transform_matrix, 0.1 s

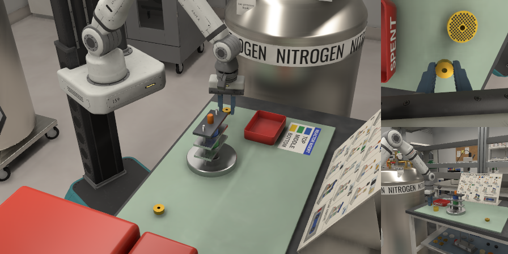R 561 153 52, -1 -1 -100, -75 -66 1, 27. Base. Camera 1519 -741 900, -65 50 -57, 64 77 -5
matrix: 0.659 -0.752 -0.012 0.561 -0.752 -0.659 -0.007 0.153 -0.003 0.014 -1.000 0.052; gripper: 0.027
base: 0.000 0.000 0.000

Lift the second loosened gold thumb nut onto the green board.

matrix: 0.637 -0.771 -0.010 0.558 -0.771 -0.637 -0.001 0.155 -0.005 0.008 -1.000 0.028; gripper: 0.016
base: 0.000 0.000 -0.001
